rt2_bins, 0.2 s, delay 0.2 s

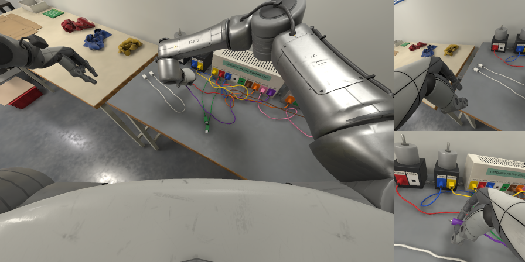R 676 74 884, 32 24 -91, 60 -80 0, 2, tips 18 37 122, 19 64 123, 7 48 68, -11 46 60. L 529 391 1049, 9 -33 -94, -97 -26 0, 11, tips 15 -31 135, 17 -70 136, 7 -47 81, -11 -43 72. Base. Head 0 62. Camera 120 3 1389, 47 0 -88, 0 -100 0

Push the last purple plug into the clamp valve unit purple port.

0 127 125 128 128 128 116 255 128 130 127 128 127 127 128 128 128 128 128 128 128 128 128 128 128 128 228 128 128 128 128 128 128 128 128 128 128 128 128 128 128 128 128 128
